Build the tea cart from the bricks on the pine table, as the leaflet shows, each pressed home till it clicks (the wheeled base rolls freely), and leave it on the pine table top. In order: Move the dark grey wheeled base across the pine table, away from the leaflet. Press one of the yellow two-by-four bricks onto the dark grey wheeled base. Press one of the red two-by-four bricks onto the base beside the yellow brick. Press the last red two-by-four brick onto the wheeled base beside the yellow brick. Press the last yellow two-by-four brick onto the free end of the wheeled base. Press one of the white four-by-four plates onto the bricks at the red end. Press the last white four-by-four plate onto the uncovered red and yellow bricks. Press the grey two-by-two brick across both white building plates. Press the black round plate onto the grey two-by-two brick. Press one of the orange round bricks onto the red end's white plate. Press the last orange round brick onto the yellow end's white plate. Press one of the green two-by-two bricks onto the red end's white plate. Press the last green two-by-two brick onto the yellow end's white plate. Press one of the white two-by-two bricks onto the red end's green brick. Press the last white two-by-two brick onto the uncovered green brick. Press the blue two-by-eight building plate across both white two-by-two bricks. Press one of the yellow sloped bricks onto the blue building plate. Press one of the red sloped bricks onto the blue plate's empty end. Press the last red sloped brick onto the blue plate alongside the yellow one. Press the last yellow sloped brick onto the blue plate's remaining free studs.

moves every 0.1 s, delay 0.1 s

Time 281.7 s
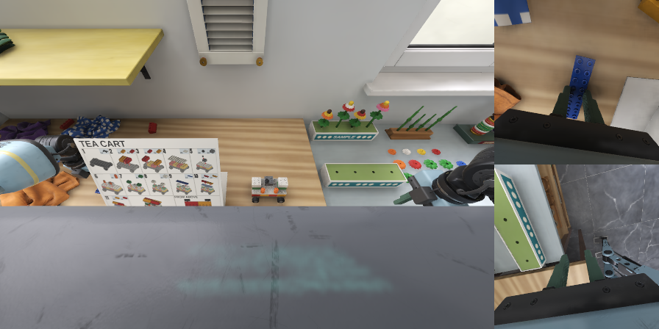C557 R610615288499600500500500400030e646544221 L353654334500600500599500486025e366565265 E500557

L500497500
L500490500
L497481492500500498500
L492475478500500496500
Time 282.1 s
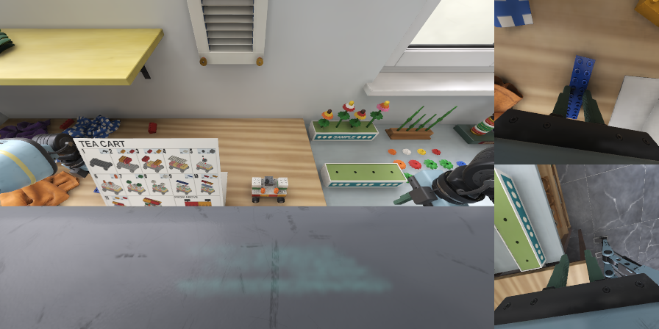C557 R610615288499600500500500400030e646544221 L354651334501600500599500486025e365565264 E500557

L488472466501500494500
L487471459501502493500
L490469458501505493500
L494466459500508494500
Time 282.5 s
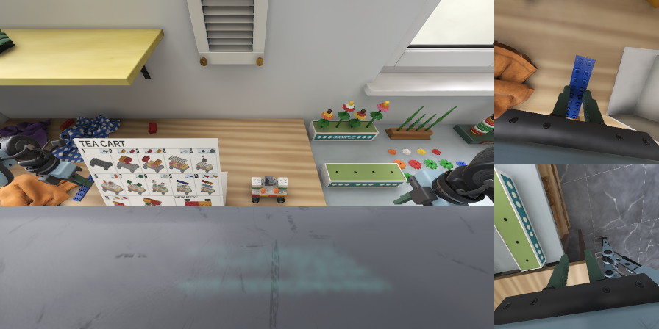C557 R610615288499600500500500400030e646544221 L349639319509600502598492484025e358555251 E500557

L501464461500512494500
L509462463500516495500
L519463468500520496500
L529466474500524498500
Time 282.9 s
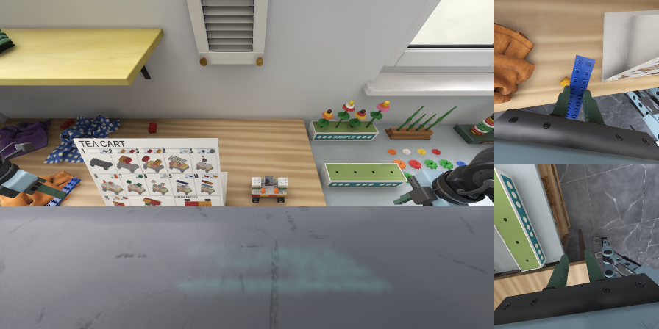C557 R610615288499600500500500400030e646544221 L350623303516599500593485465025e354542234 E500557

L539471482500526499500e501487479
L546475489500525500500e501494488
L549480494500523501500e500500496
L551485498501521501500
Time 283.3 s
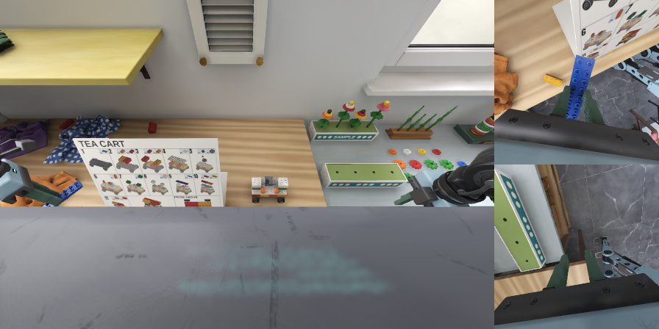C557 R610615287499600500500500400030e646544221 L367611295515599495574485434025e354535224 E500557

L552488500501519501500
L553492501500517501500
L552492502501515501500
L553494503501513501500
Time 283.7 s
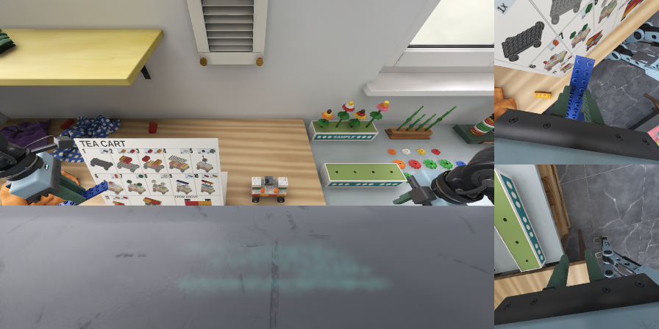C557 R610615288499600500500500400030e646544222 L389607296511599492554488417025e354537228 E500557

L553495503501511501500
L553496504501510501500
L553497504501509501500
L554498504501508501500
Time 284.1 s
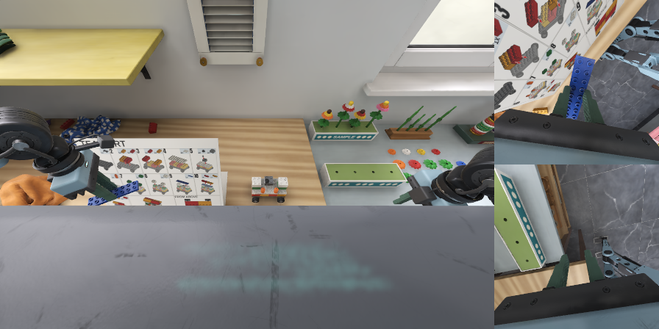C557 R610615288499600500500500400030e646544222 L412604297508599493540490409025e355545242 E500557

L553499504501507500500
L553499505501507500500
L553500505501506501500e528521554
L554501505501504501500
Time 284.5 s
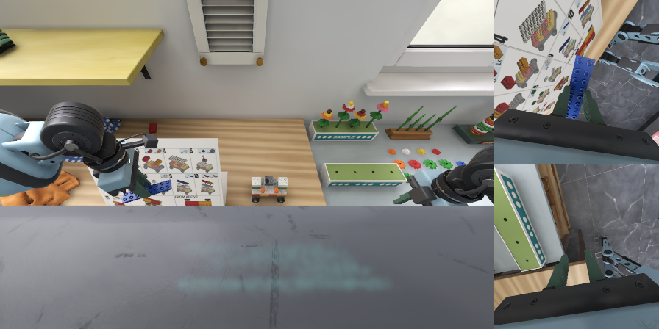C557 R610615288500600500500500400030e646544222 L435604299506600494529492405025e362556263 E500557

L553501506501503500500
L553501507501503500500
L553503507502503500500
L554503507502503500500e547508539
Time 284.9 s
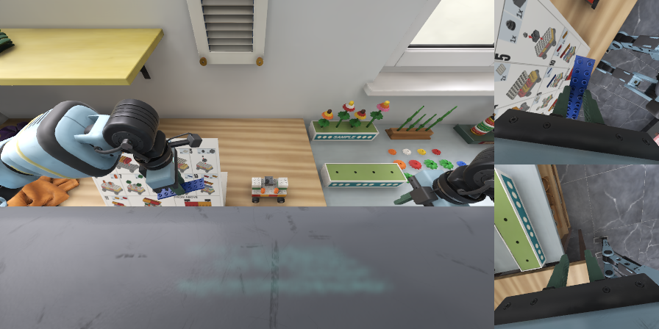C557 R610615288500600500500500400030e646544221 L458604301504600495525494403025e379563284 E500557

L553503508e547496536
L553504509502502500500e548494532
L552506510502502499500e549500526
L552508511502503499500e550505520
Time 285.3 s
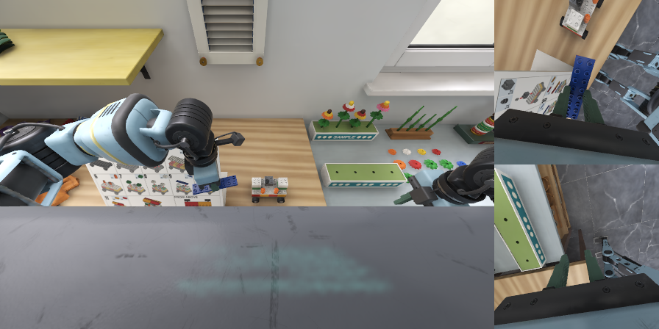C557 R610615288500600500500500400030e646544221 L481606304503600497521497402025e400564300 E500557

L551510513502503500500
L550512514502504500500
L548516515501505500500
L546519518501507500500
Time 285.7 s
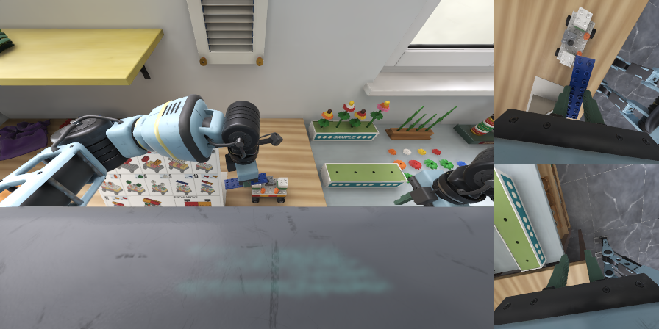C557 R610615287499600500500500400030e646544221 L503610309503600499516498401025e422566307 E500557

L542523520501509501500
L537528520501512502500
L526527517501511501500
L513523509500506500500
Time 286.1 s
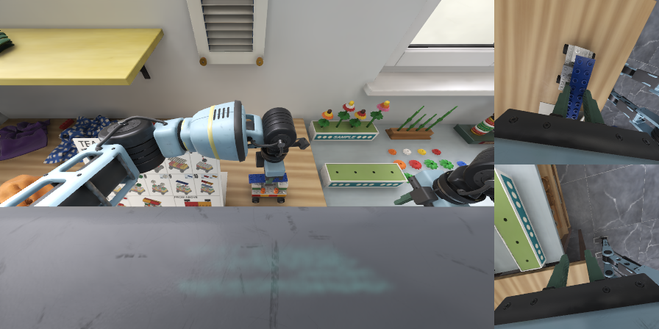C557 R610615287499600500500500400030e646544221 L520621317500600499502499400025e441567308 E500557

L503515504
hold
hold
hold
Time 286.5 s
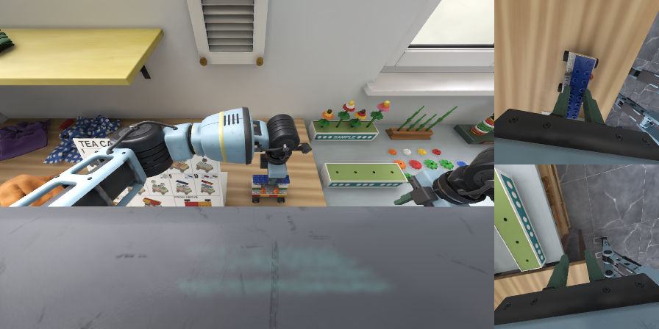C557 R610614287499600500500500400030e646544221 L522626319500600499499499400025e445569307 E500557

hold
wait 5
L500502500
L499504499
L499505499
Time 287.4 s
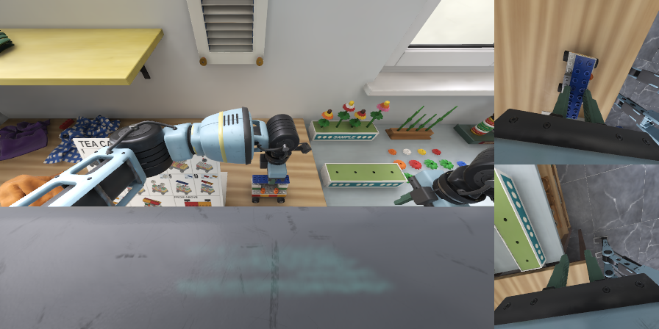C557 R610615287499600500500500400030e646544221 L522626319500600499499499400025e445570307 E500557

L500505500
L500505500
L500505500
L500505500
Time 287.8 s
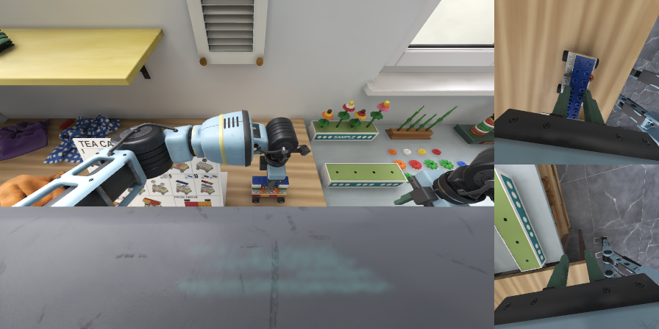C557 R610615287499600500500500400030e646544221 L522628318500600499499499400025e445571307 E500557

L499507500500500501500
L499510500
L499511500
L498512500
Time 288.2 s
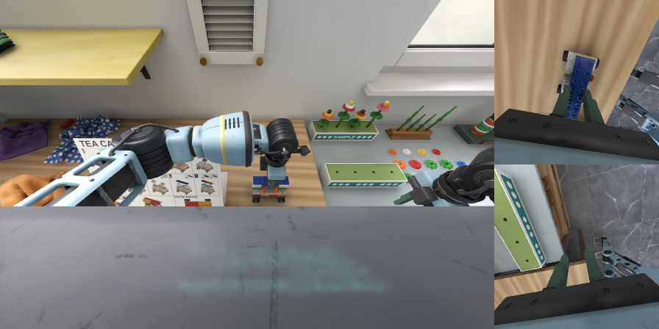C557 R610615288499600500500500400030e646544221 L522628319500600500499500400025e445571307 E500557

hold
hold
L498505500
L498502500500500500500
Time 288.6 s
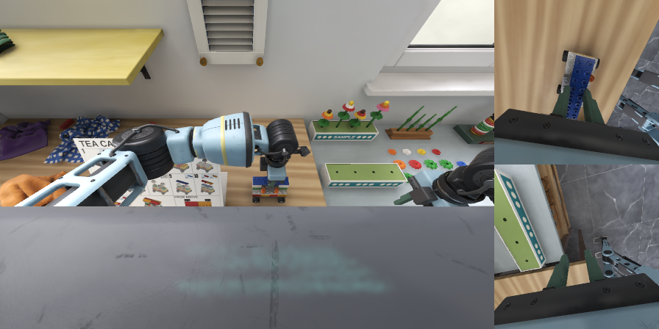C557 R610615288499600500500500400030e646544221 L522629319500600500499500400025e445571307 E500557

L499501500
hold
hold
hold
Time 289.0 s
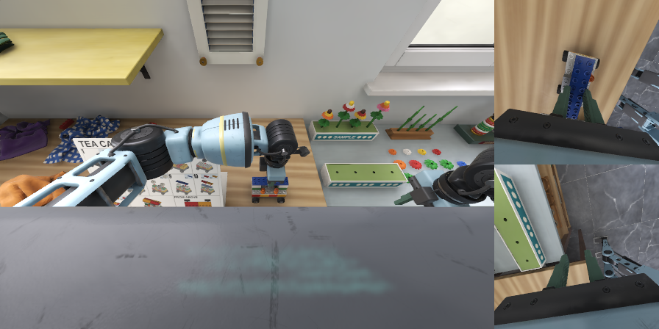C557 R610614287499600500500500400030e646544221 L522629318500600500499500400025e445571306 E500557

L500501500500500500510
hold
hold
hold
L500498500
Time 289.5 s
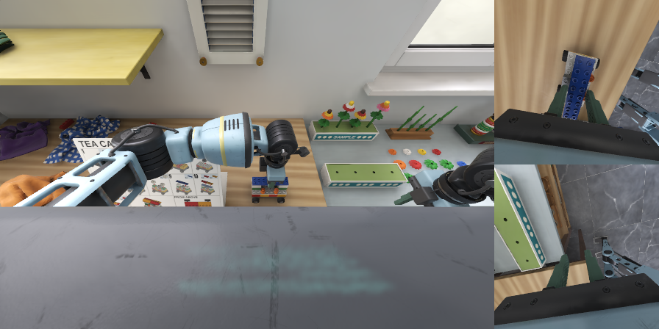C557 R610614287499600500500500400030e646544221 L522629318500600500499500400035e445571306 E500557

L500490500
L500479500
L497462499500496500500
L491449497500492500500
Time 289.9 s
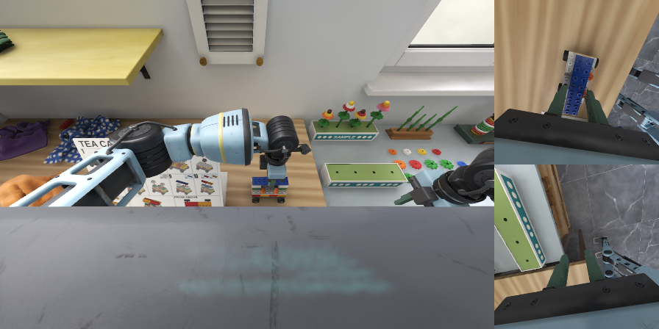C557 R610614287499600500500500400030e646544221 L522625318500600500499500400035e445569307 E500557

L473452492500487500500
L455465487500482500500e456483504
L442480483500480500500e443485500
L437490481499480500500e438492493
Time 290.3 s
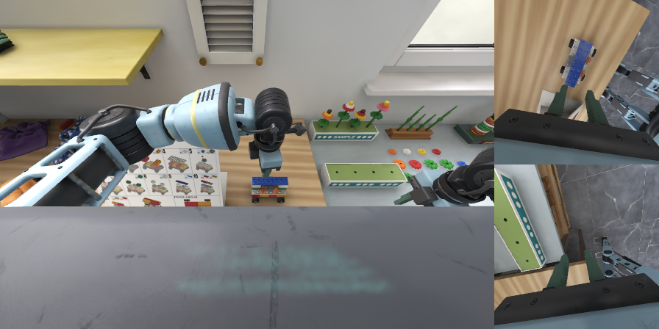C557 R610615288499600500500500400030e646544221 L511606315501600501517501402035e433561310 E500557

L435496479499480501500
L435497479499479501500
L435498479499479500500
L435498480499480500500
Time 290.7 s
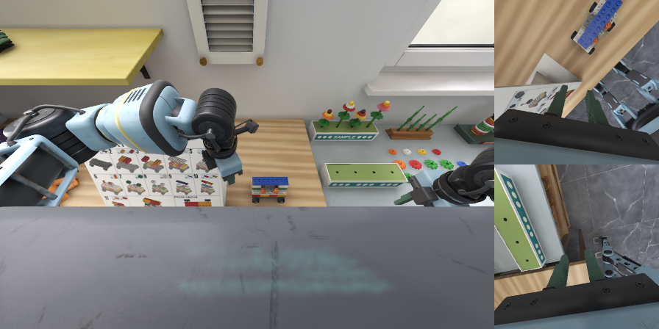C557 R610614287499600500500500400030e646544221 L484602307500600501546501411035e407559305 E500557

L434497481499480501500
L434497482499480501500
L434497486499479501500
L434497491499479500500
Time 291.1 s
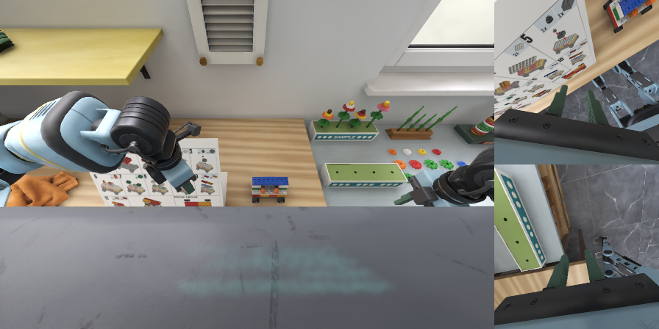C557 R610614287499600500500500400030e646544221 L456601300500600501570500428035e380557287 E500557

L433497497500480500500
L432497500500480501500
L432496501499480501500
L434496502500480500500
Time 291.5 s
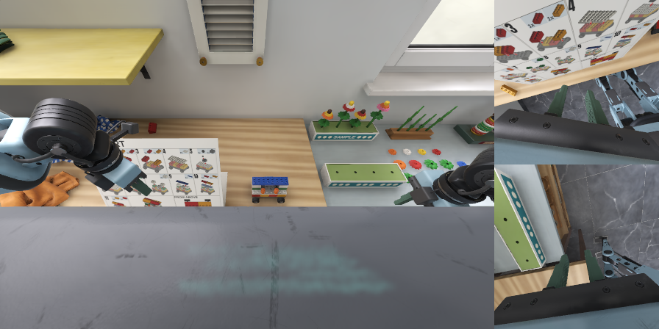C557 R610614287499600500500500400030e646544221 L428599298500600501588500453035e360550260 E500557

L434496502500480500500
L433496502500480501500
L433497502500480501500
L434500503500480501500
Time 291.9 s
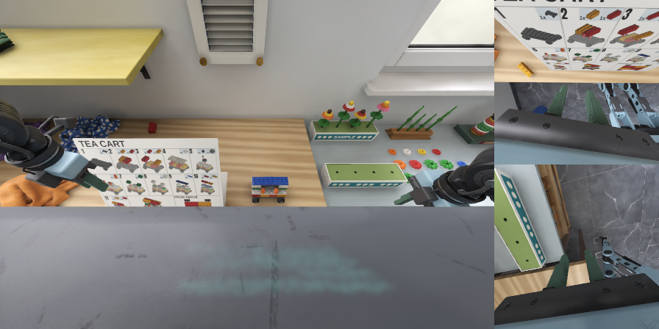C557 R610615287499600500500500400030e646544221 L399598299501600500598500481035e354541236 E500557

L438513501500480500500
L444529500500480500500
L453544498500480501500
L463553497500480501500
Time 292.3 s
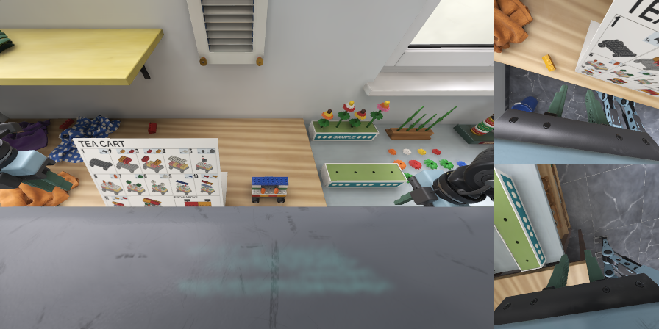C557 R610615287499600500500500400030e646544221 L372603300501600500599499511035e354536225 E500557

L469559497500480500500
L471560497501480500500
L472559496501480501500
L474555496500481501500
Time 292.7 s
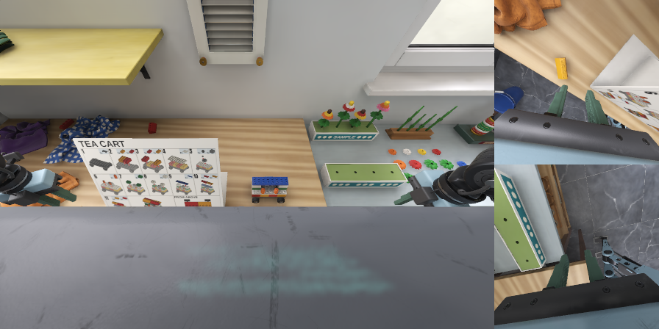C557 R610615287499600500500500400030e646544221 L357627298501600500592499540035e354538228 E500557

L481542498500484500500
L488527499500487500500
L495512499500492501500
L499504500
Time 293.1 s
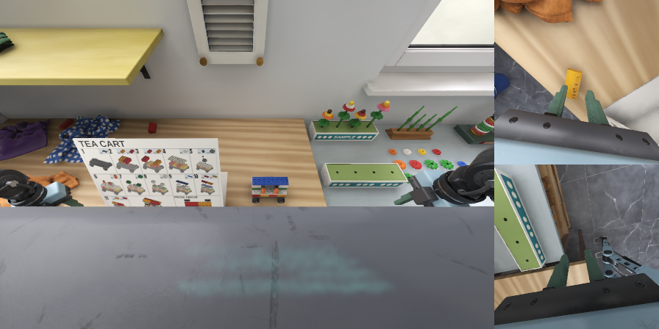C557 R610614287499600500500500400030e646544221 L348645297500600500579500561035e354545234 E500557

hold
hold
hold
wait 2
L501504499500500499479
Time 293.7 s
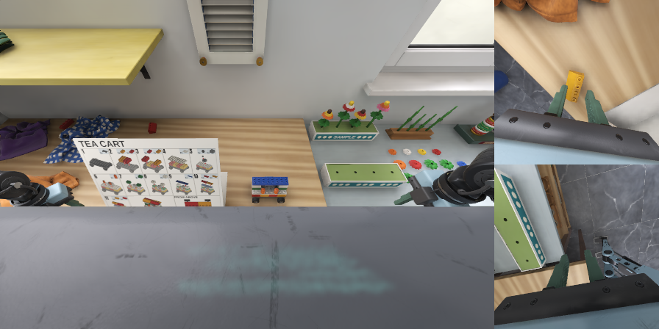C557 R610615287499600500500500400030e646544221 L348646297499600500577500563035e354545235 E500557

L502508499500501499500
L502509499
L501506500
L500505499
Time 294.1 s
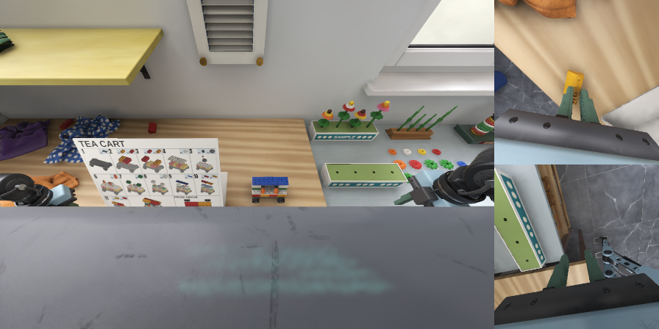C557 R610615287499600500500500400030e646544221 L349649297500600500578500563014e354546236 E500557

L500506499
hold
hold
L500501500500500500486
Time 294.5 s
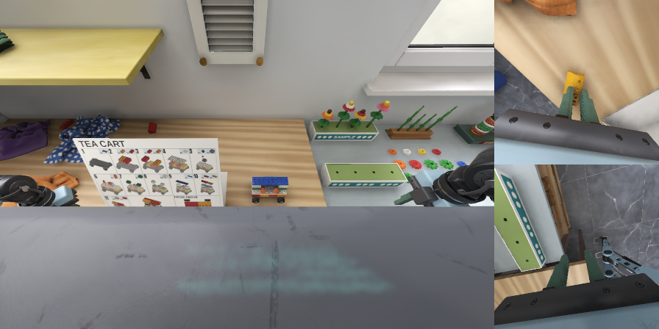C557 R610615287499600500500500400030e646544221 L349650297500600500578500563014e354547236 E500557

hold
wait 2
L500500500
L500492500
L500479500
